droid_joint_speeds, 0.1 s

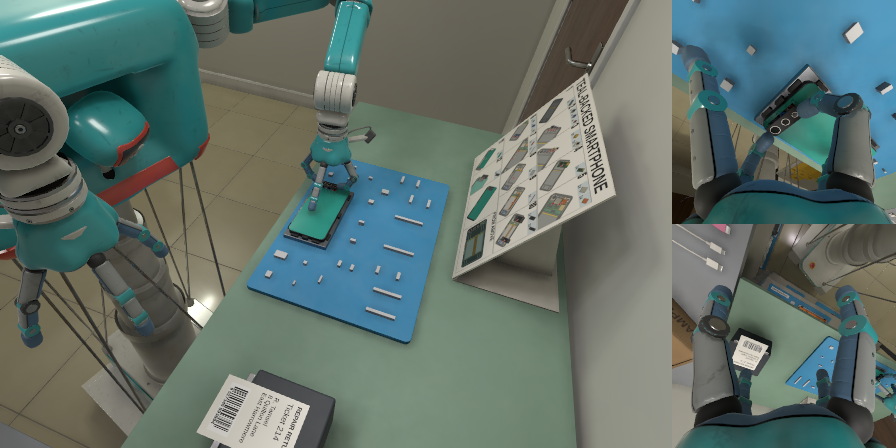R joints 88 54 -61 121 104 -97 -3, 356 -150 223, 0 0 -100, 0 100 0, 126, tips 0 -73 123, 72 0 123, 0 72 123, -72 0 123. L joints 68 87 -88 135 -102 64 79, 308 336 38, 1 -3 -100, 97 25 0, 39, tips 0 27 111, 89 0 114, 0 -25 111, -90 0 114. Torso joints 460. Camera 692 -221 592, -38 60 -70, 81 59 6

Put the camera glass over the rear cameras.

[0.00, 0.00, 0.00, 0.00, 0.00, 0.00, 0.00, 0.00, 0.000, 0.000, 0.000, 0.000, 0.000, 0.000, 0.000, 0.000, 0.000, 0.000, 0.000, 0.000, -0.04, 0.01, -0.01, 0.01, -0.09, -0.03, 0.02, 0.72, 0.000, 0.000, 0.000, 0.000, 0.000, 0.000, 0.000, 0.000, 0.000, 0.000, 0.000, 0.000, 0.000]
